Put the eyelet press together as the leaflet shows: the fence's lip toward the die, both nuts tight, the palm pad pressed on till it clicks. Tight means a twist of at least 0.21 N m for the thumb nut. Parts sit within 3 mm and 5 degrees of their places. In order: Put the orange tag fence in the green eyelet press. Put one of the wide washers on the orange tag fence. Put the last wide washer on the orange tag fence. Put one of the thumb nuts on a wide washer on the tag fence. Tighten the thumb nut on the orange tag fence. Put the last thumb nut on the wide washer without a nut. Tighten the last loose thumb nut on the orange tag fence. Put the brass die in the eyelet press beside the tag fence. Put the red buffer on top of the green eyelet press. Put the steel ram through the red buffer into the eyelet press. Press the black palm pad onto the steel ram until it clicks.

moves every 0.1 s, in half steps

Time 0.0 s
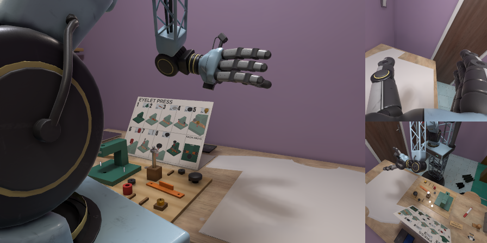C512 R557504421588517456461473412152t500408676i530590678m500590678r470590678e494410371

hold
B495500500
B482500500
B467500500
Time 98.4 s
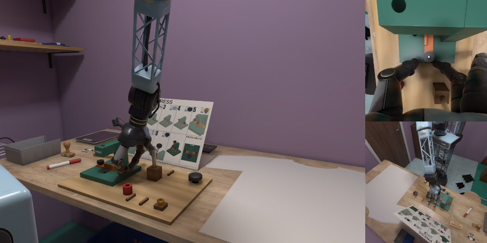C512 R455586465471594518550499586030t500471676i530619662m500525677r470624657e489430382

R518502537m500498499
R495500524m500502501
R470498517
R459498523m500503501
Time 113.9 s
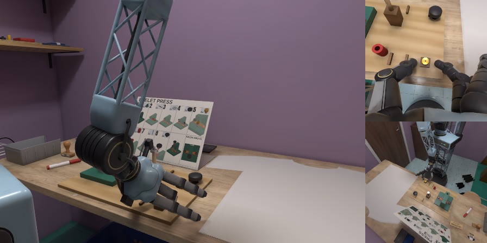C512 R487587411529572564591500459040t500467675i530624657m500530678r470624657e496426376

R504524517t500504500m500496500
R504516512t500504500m500496500
Rt500504500m500496500
R502502501t500504500m500496500
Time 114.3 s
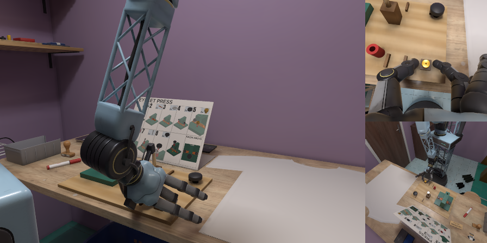C512 R488590414529572563591499459032t500471675i530624657m500526678r470624657e496429378

Rt500504500m500496500
Rt500504500m500496500
R500500500t500504500m500496500
Rt500504500m500496500
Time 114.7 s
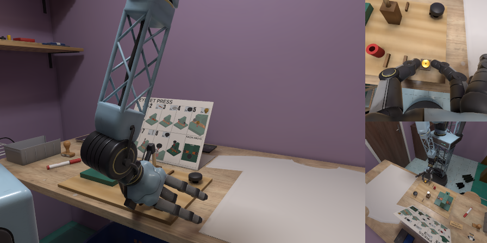C512 R488590414529572563591499459023t500475675i530624657m500522678r470624657e496429378

Rt500504500m500496500
Rt500504500m500496500
Rt500499500m500496500
Rt500502499m500495498r500499501
Rt500508497i500494505m500487494r500494505
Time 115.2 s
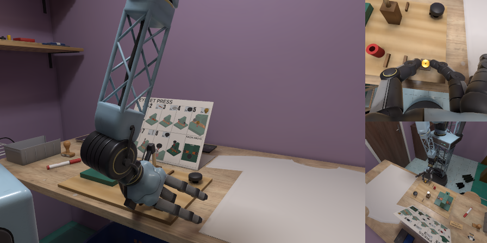C512 R488590414529572563591499459018t500477675i530624657m500518678r470624657e496429378

Rt500514495i500493506m500480491r500493506
R500498500t500515494i500492506m500480491r500492506
R500490500i500492506m500480492r500492506
R498480499t500514495i500492506r500492506
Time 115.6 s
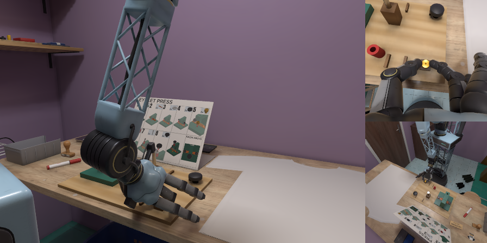C512 R488589414529572563591499459015t500478675i530615665m500517677r470614665e496428377

R497464501i500492505r500492505
R494450504499498502500i500492505m500479491r500492505
R477436515499492502500i500492505r500492505
R457434529500486500500i500492505r500492505
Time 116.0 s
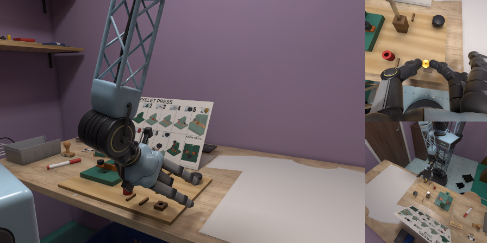C512 R484578416526572564593500463015t500479675i530605671m500517677r470605671e493418372

R433452548498482499500i500492505r500492505e444446485
R415476562497478501500i500493504r500493503e440472505
R408496570499478502500
R408510570500478500500
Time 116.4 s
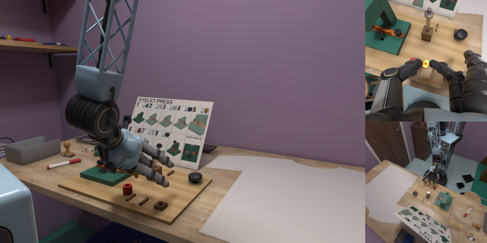C512 R466574429516573567597500477015t500479675i530598675m500517677r470597675e482411372

R410520571500480500500r500497501
R409524573502480501500
R413528574502482501500
R414528575502486501500e449538541
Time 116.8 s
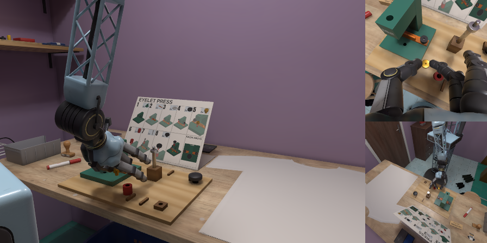C512 R447579445507572569600499491015t500479675i530597676m500517677r470595676e473418380

R416524575
R422520578
R440510574500498500500
R461500564
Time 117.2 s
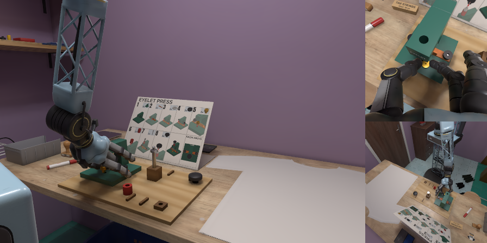C512 R433583461505572569600500493015t500479675i530597676m500517677r470594676e460425387

R483500541
R498506516
R505506504
hold
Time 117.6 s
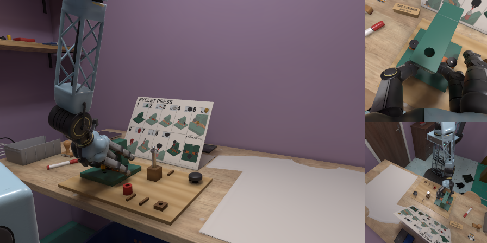C512 R432584465505572569600500493015t500479675i530597676m500517677r470594676e458427388

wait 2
R500500500
hold
R503502499
R505506498
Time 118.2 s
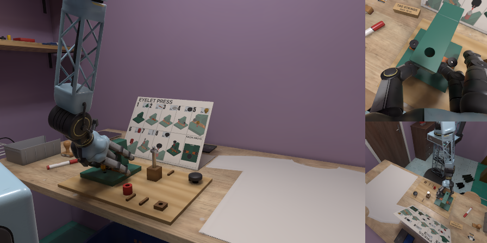C512 R432584465505572569600500493015t500479675i530597676m500517677r470594676e458427388

R504510500
R502510501
R500508500
R501506498
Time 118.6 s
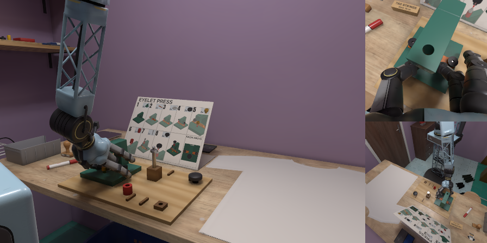C512 R432586465505572569600500493015t500479675i530597676m500517677r470594676e459429389

R501504498
hold
hold
hold
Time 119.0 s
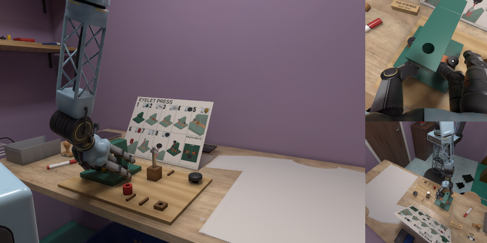C512 R432587465505572569600500493015t500479675i530597676m500517677r470594676e459429390

hold
hold
R501498498
hold
hold
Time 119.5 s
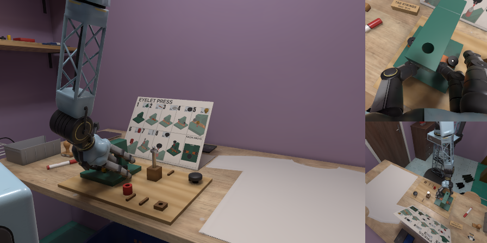C512 R432587465505572569600500493015t500479675i530597676m500517677r470594676e459429390

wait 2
R501502498
R501504498
R498506499
hold
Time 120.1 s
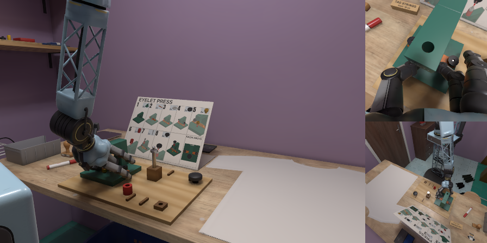C512 R432588465505572569600500493015t500479675i530597676m500517677r470594676e459430390

R501502498
hold
hold
hold
R501502498t500507498m500489496
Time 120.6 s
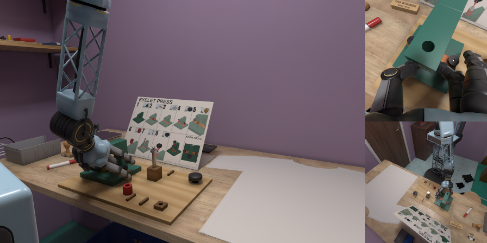C512 R432588465505572569600500493015t500479675i530597676m500517677r470594676e460430390

Rt500499500m500499500
Rm500501500
Rt500499500
Rt500499500m500500499
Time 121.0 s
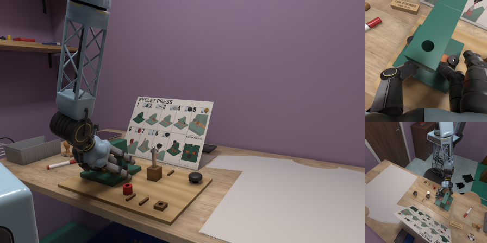C512 R432588465505572569600500493019t500478675i530597676m500520678r470594676e460430390

Rt500498500m500500499
R498496493t500494500i500502499m500504499r500502499
R499490485t500488501i500514492m500511500r500514493
R507480470t500485501i500517490m500514501r500517491
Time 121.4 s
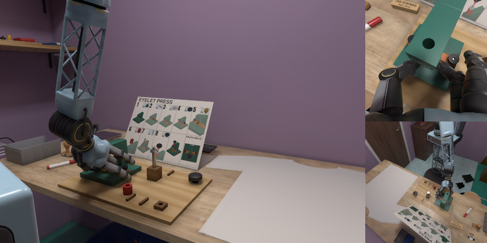C512 R432587463505572569600500493027t500473675i530600674m500524677r470598675e460429390

R520474458t500486501i500516490m500514501r500520488
R541476443500498500500i500513490r500518488e533468476
R556480431500494500500t500495500i500510492m500505500
R567484425500488500500i500509493r500508493
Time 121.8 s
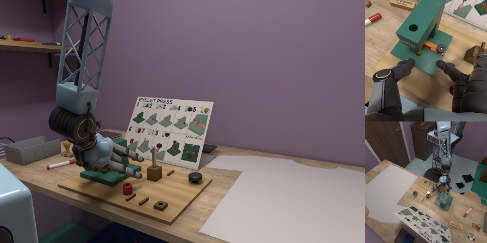C512 R439582452504572569600499495053t500460676i530619662m500537678r470621661e466423385

R572488422500482500500
R573496425499480502500
R568502432501480503500i500501499r500502499
R557506444502482501500i500502498
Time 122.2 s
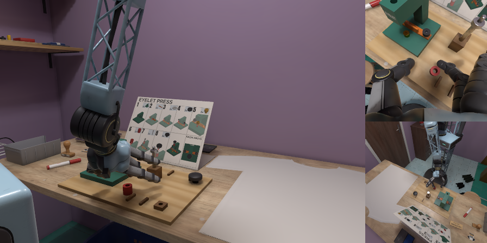C512 R454581436495572569600499508055t500459676i530623659m500538678r470624657e487420377

R543510459502484501500e565510475
R528514476
R517514489499496502500i500503497
R508508496
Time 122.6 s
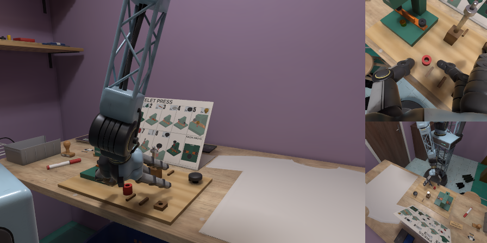C512 R461583430489571569599500516055t500459676i530623659m500538678r470625657e497423373

hold
R500500500
hold
hold
hold
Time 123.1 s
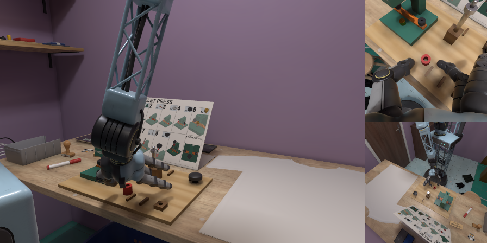C512 R461584430489572569599500516055t500459676i530623659m500538678r470625657e497423373

R499506504t500503500i500502498m500497500
R499514508t500505500m500495500
R498524516
R499530521t500505500m500495500
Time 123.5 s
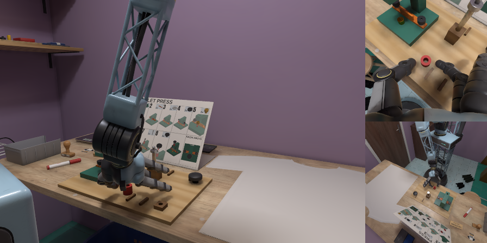C512 R461587432489572569599500516047t500463676i530622660m500533678r470625657e497426375

R497526518501500498500t500505500m500495500
R498518512t500505500m500495500
R498508506t500505500m500495500
Rt500505500m500495500
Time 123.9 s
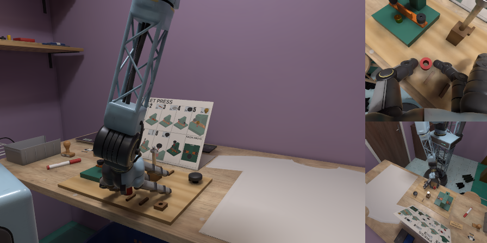C512 R460591435490571569599499516036t500469676i530622660m500528678r470625657e497430378

Rt500505500m500495500
Rt500505500m500495500
Rt500505500m500496500
Rt500505500m500495500
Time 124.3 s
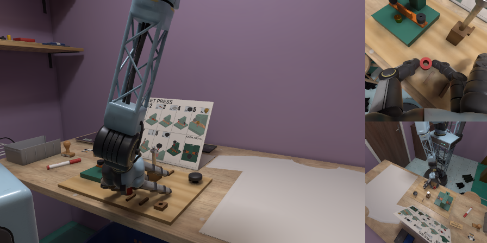C512 R460591435490571569599499516026t500474676i530622660m500523678r470625657e497430378

Rt500500501m500495500
Rt500503499i500502498m500494498r500499501
Rt500508497i500499501m500488495r500495504
Rt500512495i500495504m500483493r500493506
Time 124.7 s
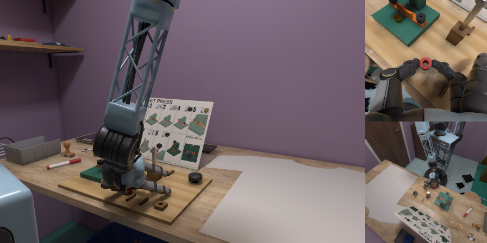C512 R460591435490572569599499516023t500475676i530620661m500521678r470622660e497430378

Ri500492506m500484494r500493506
Rt500512496i500491507m500483494r500492506
Ri500492506r500492506
R500490500i500492505r500492506
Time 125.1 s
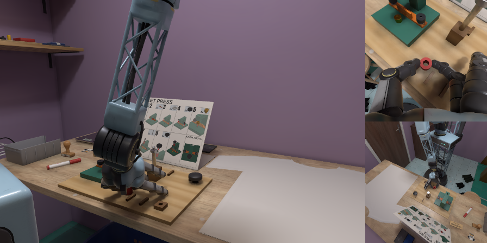C512 R460591435490572569599499516022t500476675i530611668m500521678r470614666e497430378

R499478502i500496502r500492505
R491458512i500498501r500492505
R483442523500502500500i500495503
R468426539498504499500i500493504r500494504
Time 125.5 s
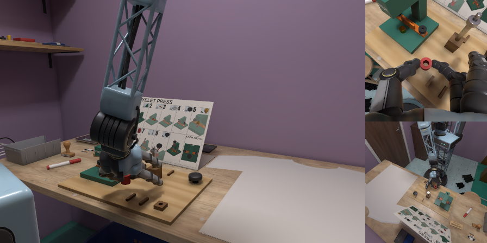C512 R458581438490572569599499515022t500476675i530605672m500521678r470605671e494423375

R457416552498506499500e426422476
R446412563500506500500e412424478
R439416567500508500500i500497501r500499500
R433424571500508500500
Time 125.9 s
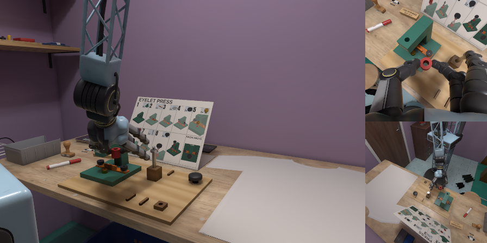C512 R446563451494572569600499510022t500476675i530599675m500521678r470601674e477407370

R428438571500508500500i500497501
R433462565i500497501r500498501
R443484556
R466504534500502500500i500497501r500496502
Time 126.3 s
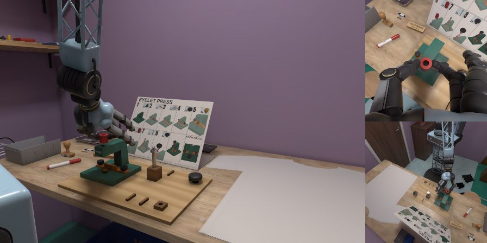C512 R433557464496572569600499507022t500476675i530596676m500521678r470600675e461403371

R484514515
R495512502
hold
hold
Rr500498500
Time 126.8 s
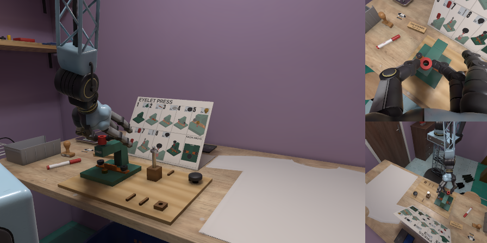C512 R432559465496572569600500506022t500476675i530594676m500521678r470598675e459405373

hold
R503502499
R503504499r500499501
R503506499
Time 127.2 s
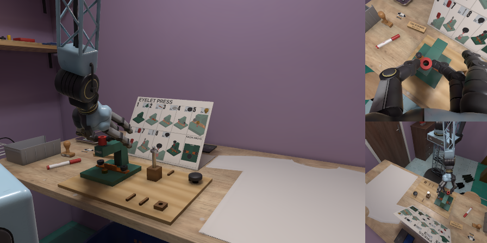C512 R432559465496572569600500506022t500476675i530594676m500521678r470596676e459405373

R501508498
R501508498
hold
hold
hold
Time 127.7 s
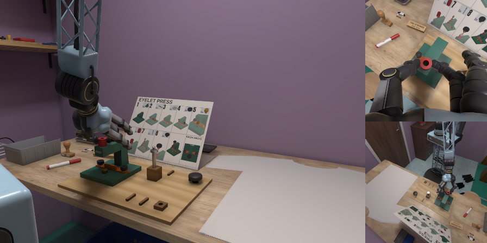C512 R433560465496572569600500506022t500476675i530594676m500521678r470595677e460406374

R500500500
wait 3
Rt500510497
Rt500505499m500492498
R500502500t500499500m500500501
Rm500501500
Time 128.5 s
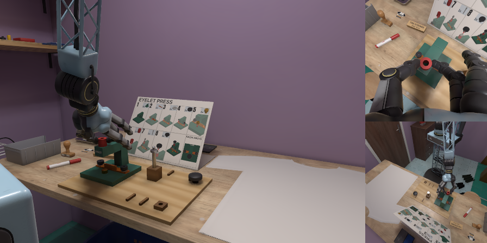C512 R433560465496572569600500506023t500475676i530594676m500522678r470595677e460406374

hold
Rt500499499m500501499
Rt500499500m500501500
Rt500494500i500504498m500506500r500504498
R501498498t500490500i500515492m500510500r500516491
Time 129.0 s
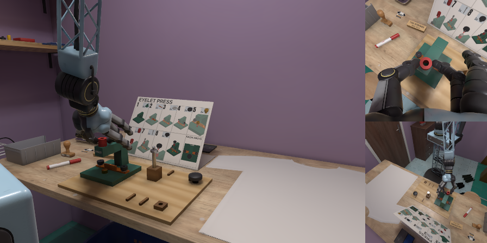C512 R433561465496572569600500506031t500471675i530596675m500526678r470596676e460407374

R503492493t500488500i500517491m500512500r500518489
R502484484t500492500i500521487r500518489
R505476470i500517488r500515489
R515474459i500512491r500512491
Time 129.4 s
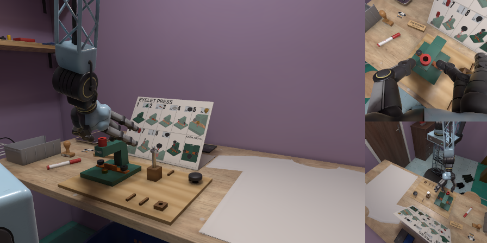C512 R433557460496572569600499506050t500462675i530619661m500536678r470618662e460404371

R547484464503506499500i500507494
R583502473505512498500r500504496
R604514483509518499500i500502498
R613516489511524500500r500501499
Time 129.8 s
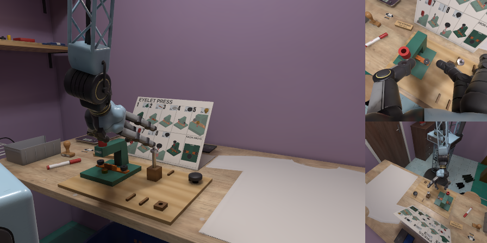C512 R451557455504569573600499496051t500462675i530624657m500536678r470623658e468402368

R612516493513524500500
R605514499513522500500e544524508
R593514503509516499500e538522506
R573512506505510498500
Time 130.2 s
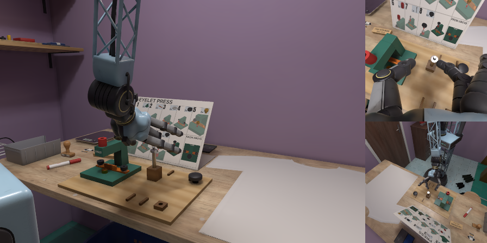C512 R472560455514563576598499483051t500462675i530624657m500536678r470625657e478407369

R550510508
R529510509
R511508504
hold
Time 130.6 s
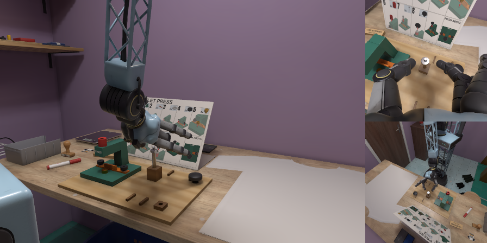C512 R478562456515563576598499481051t500462675i530624657m500536678r470625657e483409370

hold
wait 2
R501504503t500503500m500497500
R501512509t500504500m500495500
R503524516501500503500
